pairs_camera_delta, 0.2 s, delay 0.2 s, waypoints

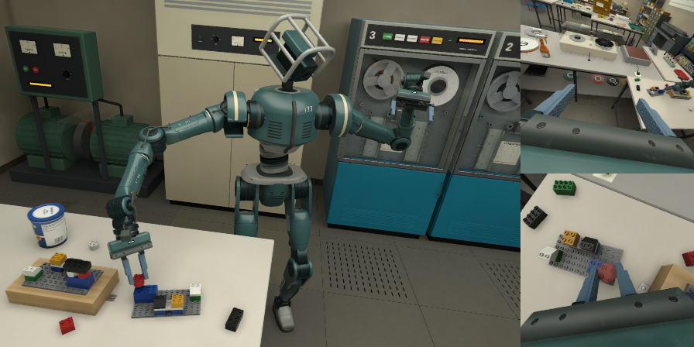R -353 301 986, 25 97 -1, -82 20 -54, 30. L 514 -191 1162, -29 75 -59, -96 -21 20, 110. Base. Camera 818, 7 -89 -44

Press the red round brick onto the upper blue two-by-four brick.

R: position x=+2 y=+9 z=+3 rotation rx=+0.2 ry=-1.7 rz=-0.3 grip=-30 | L: position x=+0 y=+0 z=+0 | base forward=+0 left=+0 turn_left=+0.0
